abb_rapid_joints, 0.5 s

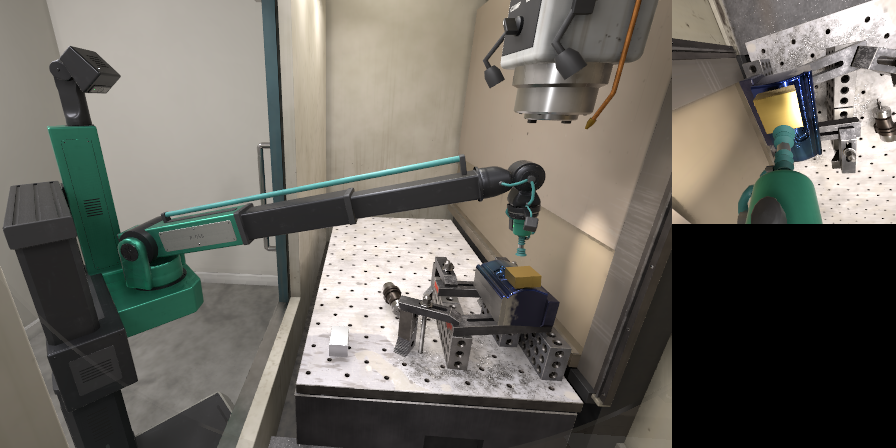R joints 51 104 281 281 -3 -97 84, 689 -817 1203, 4 -13 -99, -70 71 -12, 40. Torso joints 647. Camera -143 -1086 1556, 61 71 -35, 76 -65 1
MoveAbsJ [51.4,103.7,281.3,281.3,-3.0,-96.5,83.6], vmax, fine, tool0;
g_MoveTo 40.0;
Set_torso [646.6];

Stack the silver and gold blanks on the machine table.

MoveAbsJ [51.4,103.4,283.9,283.9,-2.9,-96.0,83.6], vmax, fine, tool0;
